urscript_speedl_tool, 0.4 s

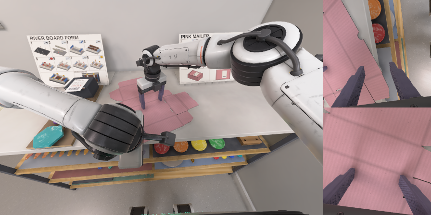R -53 405 434, -8 99 11, 80 0 60, 100. L -73 376 187, -2 93 38, 5 38 -93, 56. Base. Camera 422, 0 72 70, 100 0 0

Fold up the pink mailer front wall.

speedl(in_tool([-0.082, 0.028, -0.008, -0.03, -0.15, 0.47]), a=5) # right
rq_move(56) # right
speedl(in_tool([0.000, 0.000, 0.000, 0.00, 0.00, 0.00]), a=5) # left
rq_move(144) # left
set_base([0.000, 0.000, 0.000])
